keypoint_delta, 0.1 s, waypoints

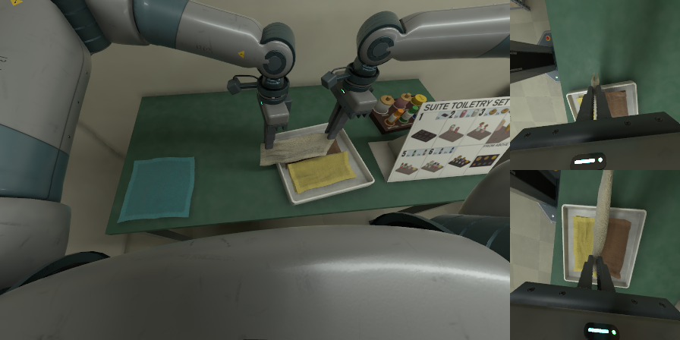R 240 451 357, 1 100 -8, -19 8 98, 10. L 41 451 319, 1 100 -8, -19 8 98, 7. Base. Head -7 63. Camera 651, 0 89 45, 100 0 0

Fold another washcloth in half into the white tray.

R531500509498501510502499501 L532500505500499511500500502 B500500500
